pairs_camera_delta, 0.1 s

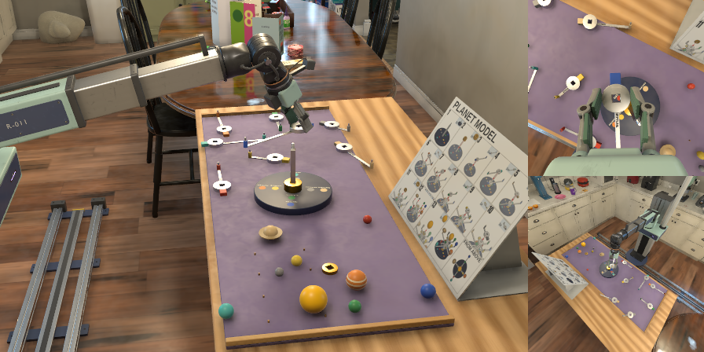R 90 -135 1614, 40 65 65, 58 37 -72, 47. Camera 819, -2 -88 -47

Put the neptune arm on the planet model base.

position x=-5 y=-3 z=-21 rotation rx=-0.2 ry=-11.1 rz=-5.8 grip=-10
